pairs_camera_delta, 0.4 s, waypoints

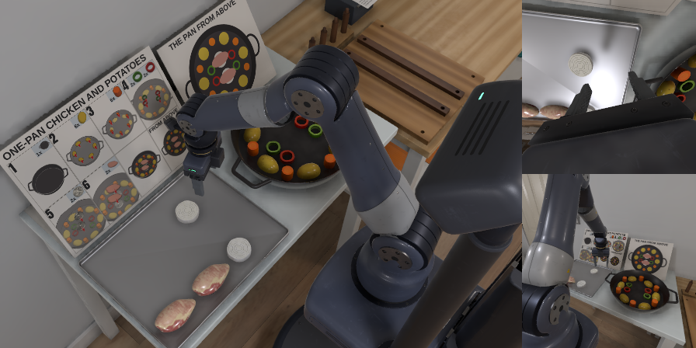R -128 7 1345, -1 56 83, 32 -78 53, 70. Base. Camera 2072, 1 -56 -83

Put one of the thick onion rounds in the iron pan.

position x=-47 y=+50 z=-10 rotation rx=-0.3 ry=-0.4 rz=+0.3 | base forward=+0 left=+0 turn_left=+0.0
